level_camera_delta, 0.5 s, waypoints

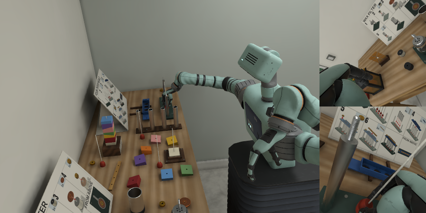R -26 807 1517, -9 96 -26, -94 1 33, 8, tips 14 25 105, 13 53 106, 5 38 52. L 243 525 570, 10 98 -19, 90 -1 43, 81, tips 13 10 103, 18 -89 104, 3 -90 105. Base. Camera 1748, -4 47 88, 100 9 0

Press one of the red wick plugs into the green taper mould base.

R500511504500500501492t501513496i502487496m500500500 L500500500500500500500
